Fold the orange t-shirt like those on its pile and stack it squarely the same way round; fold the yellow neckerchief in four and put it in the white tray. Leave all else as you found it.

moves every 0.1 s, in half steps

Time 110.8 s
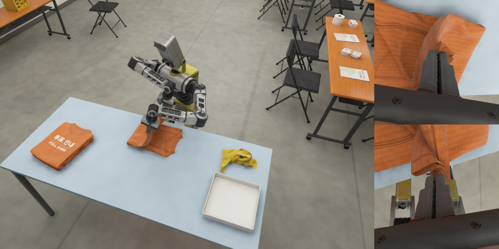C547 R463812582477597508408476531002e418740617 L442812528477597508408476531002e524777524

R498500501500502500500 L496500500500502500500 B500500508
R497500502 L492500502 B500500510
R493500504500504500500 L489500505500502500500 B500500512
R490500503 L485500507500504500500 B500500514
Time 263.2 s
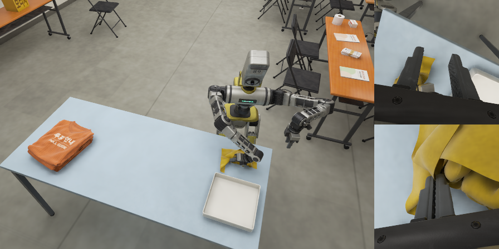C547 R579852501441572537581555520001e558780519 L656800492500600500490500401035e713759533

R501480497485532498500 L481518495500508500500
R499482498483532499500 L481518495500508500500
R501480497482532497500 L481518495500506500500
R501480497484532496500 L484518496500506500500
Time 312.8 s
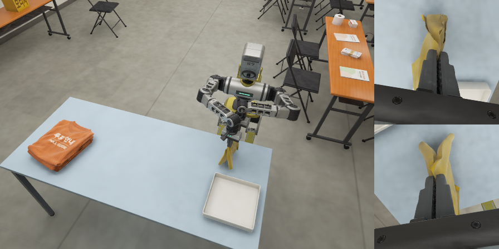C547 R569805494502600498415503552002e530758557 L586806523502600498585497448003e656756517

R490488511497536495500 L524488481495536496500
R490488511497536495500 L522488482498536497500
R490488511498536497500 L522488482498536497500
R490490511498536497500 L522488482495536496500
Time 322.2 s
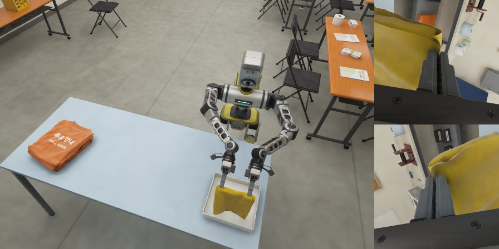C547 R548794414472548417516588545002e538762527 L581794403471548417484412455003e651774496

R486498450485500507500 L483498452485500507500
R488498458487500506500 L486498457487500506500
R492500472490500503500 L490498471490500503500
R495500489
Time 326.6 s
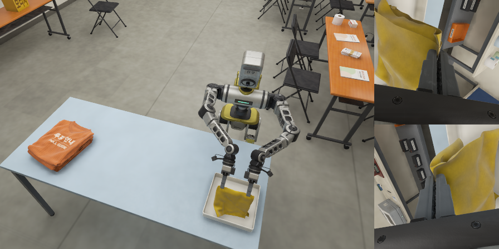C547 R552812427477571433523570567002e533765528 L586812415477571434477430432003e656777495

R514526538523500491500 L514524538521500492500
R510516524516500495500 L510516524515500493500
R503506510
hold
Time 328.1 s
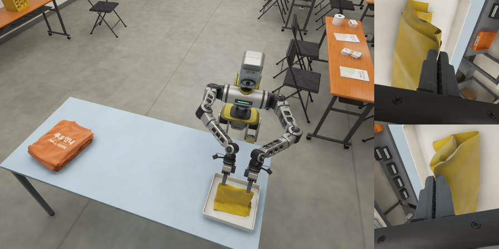C547 R556824438482582446527557578002e529766528 L590824427482583447473443422003e660779495

R510542532510500497500 L511542530510500497500
R510542532510500497500 L511542530510500497500
R511542530510500497500 L511542530510500497500
R510538529510500497500 L510538529508500498500
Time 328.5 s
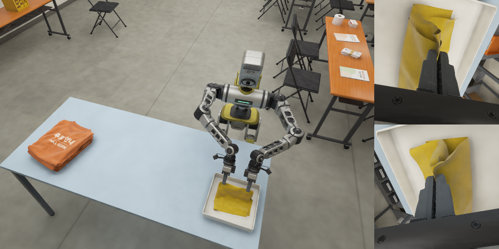C547 R559833445484586452528551582002e527768529 L592833433484586452472450418003e664782496

R509536527510500497500 L509534527508500498500
R509534527508500498500 L509534527508502498500
R509534527508500498500 L509534527510500497500
R508532525508500498500 L508534525508500498500
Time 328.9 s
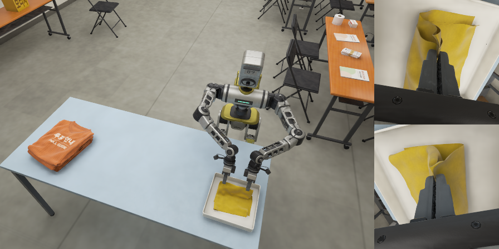C547 R561840451485589457529545584002e526771529 L594840439485589457471455416003e666785496

R510534524508500498500 L508534525508500498500
R510534524508500498500 L508534525508500498500
R510532524508500498500 L510532524508500498500
R506528522507500496500 L508530521507500496500
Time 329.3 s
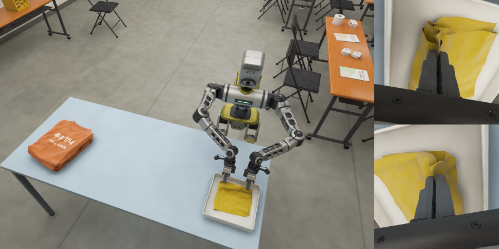C547 R563848456487592463530540587002e525774528 L596848444487592462470460413003e668788496

R506526517505500497500 L506526517505500497500
R505526516505500497500 L504524514506500499500
R506524513504500500500 L506524513e505502501
R502514508 L502516508
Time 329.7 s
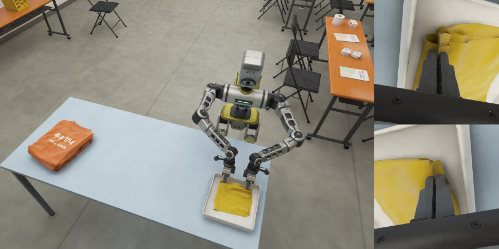C547 R564853459488593466531536588002e525776528 L597853448488593466470464412003e668790497

hold
L500500500502500499500
R500500500
hold
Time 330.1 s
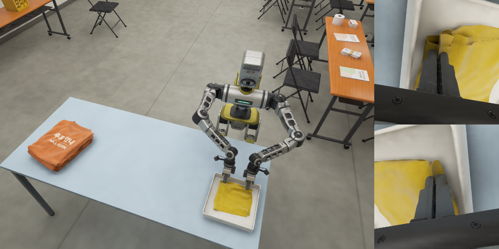C547 R564854460488593466530536588002e525776528 L597854448488593466470464412003e668790497

R500500500502500499500 L501498502
R502502503510500497500 L500500504508500498500
R502502508516500495500 L502500508516500495500
R505502511519500493500 L503502510519500493500
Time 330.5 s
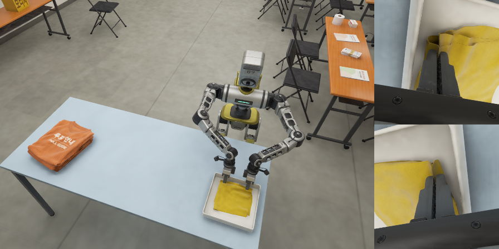C547 R564854461490595472531530590002e525777528 L597854449490595472469470410003e667790496

R503500510519500493510 L503502510519500493510
R501500502511500495508 L501500502511500495507
R499498494503500498517 L497498495503500498506
R497496490 L497496490
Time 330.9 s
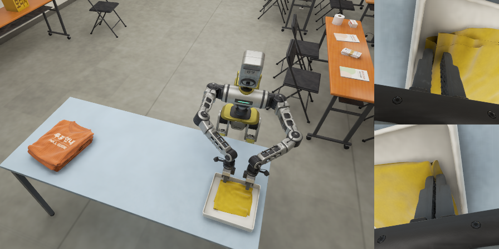C547 R564854461493598480532521592002e527779528 L598854450493598480468479408019e664789496

R497494490 L497494490
R499484494 L498484492
R498474497 L498474497
R499468498 L499468498
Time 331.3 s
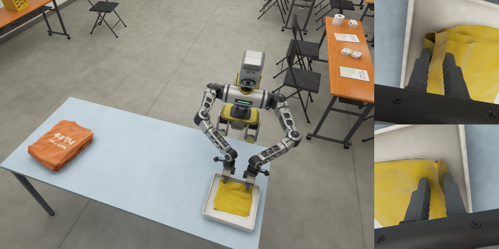C547 R564850460493598480532521592019e527778528 L597850448493598480468479408019e662788496

R499466498500500500513 L501464497500500500513
R499446494 L500446496
R498426492498500501512 L498426492498500501525
R497414490497500502500 L497416490
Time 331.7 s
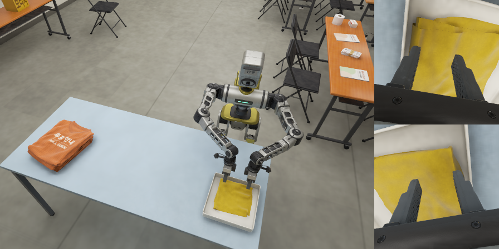C547 R564839459493598480532522592044e527772528 L597839447493598480468478408044e663783496

R495414491497500502511 L497414490496500500511e496456500
R495416489 L497416490e491456501
R497422490498500501500 L497420490e488460503
R499450494 L496450493498500501500e492474502
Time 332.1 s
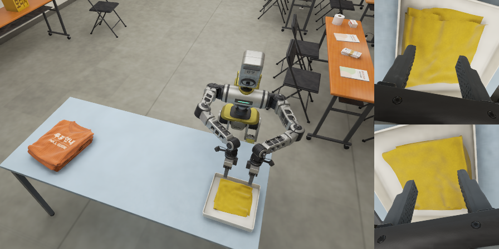C547 R563821457492597478532524592055e528764529 L596821445492597478468476408055e661774496

hold
L500500500
hold
hold
hold
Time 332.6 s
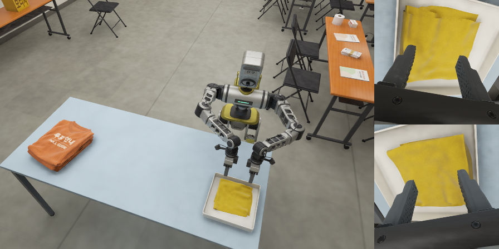C547 R563819456492597477532524592055e528763530 L596819445492597477468476408055e661773496

R476496522500500500508 L523494512500500500508
R453492542500500500515 L545484524502500499515
R441488552 L556478531
R441490552502500499507 L554480531503500501507
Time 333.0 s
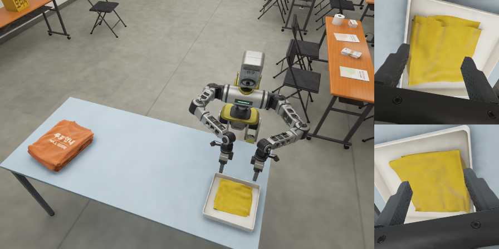C547 R555817463492597477531524592070e517761535 L603816449492597477468476408070e670772497

R441490552503500498500 L557482529
R442492551503500498508e441486545 L555482530502500499508
R442490551 L555482530
R442490551503500501507 L555482530503500498507
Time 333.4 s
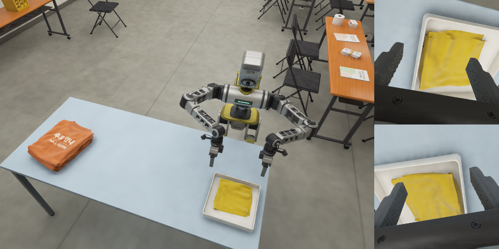C547 R542815474493597478532523592085e503758545 L615812455493597478468477408085e682771501

R442490551 L555480530
R442492551504500500507 L555480530502500499507
R442490551 L555480530502500499500
R446492549 L550484528
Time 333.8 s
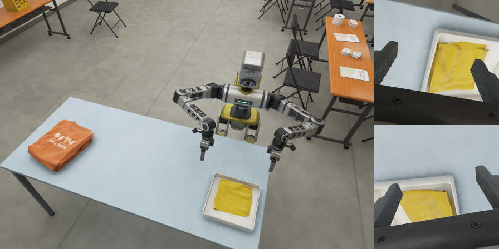C547 R529813485493598480532521592099e493758556 L627808462493598479468478408099e693771506

R467494530 L532490518
R487498510
hold
hold
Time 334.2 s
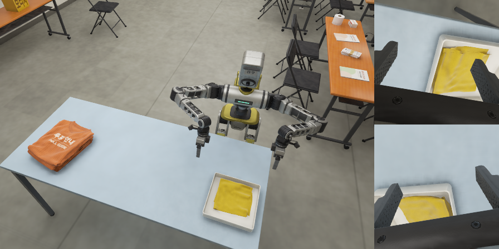C547 R525813489493598480532521593099e489759561 L631806464493598480468479408099e697771508

hold
hold
hold
hold
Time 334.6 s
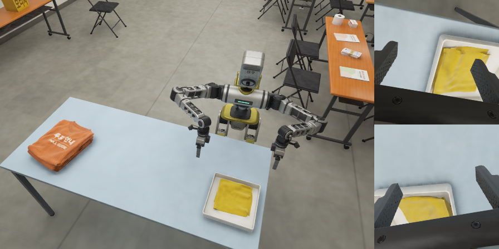C547 R525813489493598480532521593099e489759560 L631806464493598480468479408099e697771508

hold
hold
hold
hold
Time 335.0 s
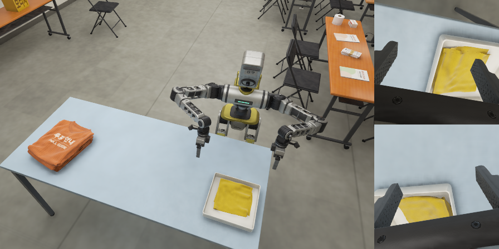C547 R525813489493598480532521593099e489759560 L631806464493598480468479408099e697771508

done
